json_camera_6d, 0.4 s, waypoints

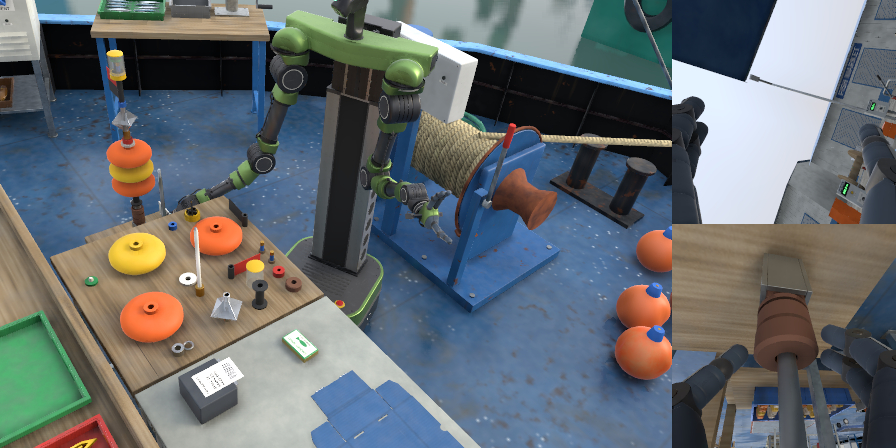R -717 97 2472, -32 91 28, 81 41 -41, 62, tips 0 -40 145, 12 39 146, -12 39 147. L 344 -22 1804, 31 5 -95, 10 99 9, 126, tips 0 75 145, 12 -74 147, -12 -74 147. Base. Camera 2178, 10 -77 -63
{"right": {"position": [-0.717, 0.097, 2.472], "rotation": [0.487, -0.100, 0.868, 0.813, 0.413, -0.409], "gripper": 0.062, "thumb": [0.000, -0.040, 0.145], "index": [0.012, 0.039, 0.146], "middle": [-0.012, 0.039, 0.147]}, "left": {"position": [0.344, -0.022, 1.804], "rotation": [-0.947, 0.122, -0.297, 0.100, 0.991, 0.087], "gripper": 0.126, "thumb": [0.000, 0.075, 0.145], "index": [0.012, -0.074, 0.147], "middle": [-0.012, -0.074, 0.147]}, "base": [0.000, 0.000, 0.000]}

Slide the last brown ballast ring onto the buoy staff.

{"right": {"position": [-0.712, 0.088, 2.472], "rotation": [0.489, -0.101, 0.867, 0.813, 0.414, -0.410], "gripper": 0.066, "thumb": [0.000, -0.042, 0.145], "index": [0.012, 0.041, 0.146], "middle": [-0.012, 0.041, 0.147]}, "left": {"position": [0.343, -0.022, 1.804], "rotation": [-0.949, 0.117, -0.294, 0.093, 0.991, 0.095], "gripper": 0.126, "thumb": [0.000, 0.075, 0.145], "index": [0.012, -0.074, 0.147], "middle": [-0.012, -0.074, 0.147]}, "base": [0.001, 0.000, 0.000]}
